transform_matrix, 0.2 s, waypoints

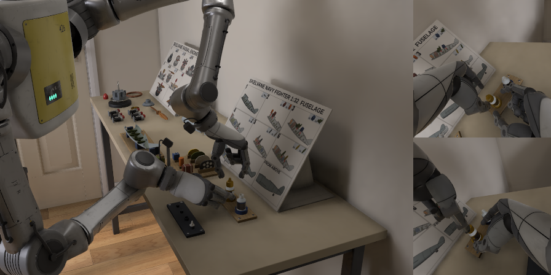R 500 95 40, 62 60 -50, 69 -72 0, 28, tips 14 20 134, 17 82 135, 6 47 80, -11 43 71. L 521 118 87, 1 1 -100, -100 -8 -2, 22, tips 14 -24 134, 16 -77 136, 6 -46 80, -11 -43 71. Base. Camera 561 -901 597, -10 92 -37, 100 10 -2
right matrix: 0.365 0.691 0.625 0.500 0.347 -0.723 0.597 0.095 0.864 -0.001 -0.503 0.040; gripper: 0.028; thumb: 0.014 0.020 0.134; index: 0.017 0.082 0.135; middle: 0.006 0.047 0.080; ring: -0.011 0.043 0.071
left matrix: 0.075 -0.997 0.014 0.521 -0.997 -0.075 0.009 0.118 -0.008 -0.015 -1.000 0.087; gripper: 0.022; thumb: 0.014 -0.024 0.134; index: 0.016 -0.077 0.136; middle: 0.006 -0.046 0.080; ring: -0.011 -0.043 0.071
base: 0.000 0.000 0.000

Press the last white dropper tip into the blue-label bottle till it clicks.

right matrix: 0.340 0.751 0.566 0.488 0.387 -0.660 0.644 0.053 0.857 0.001 -0.515 0.059; thumb: 0.014 0.019 0.134; ring: -0.011 0.044 0.071
left matrix: 0.372 -0.928 0.011 0.518 -0.928 -0.372 0.012 0.116 -0.007 -0.014 -1.000 0.105; gripper: 0.021; middle: 0.006 -0.047 0.080
